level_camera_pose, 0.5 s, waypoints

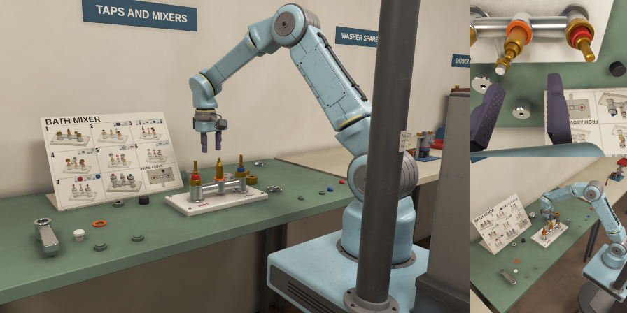R -89 219 1126, 0 100 0, -69 0 -73, 47. Base. Camera 397, 0 21 98, 100 -1 0
R478555531500600500431500427047 B500500500

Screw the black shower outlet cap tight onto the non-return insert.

R451565528500600500513500401047
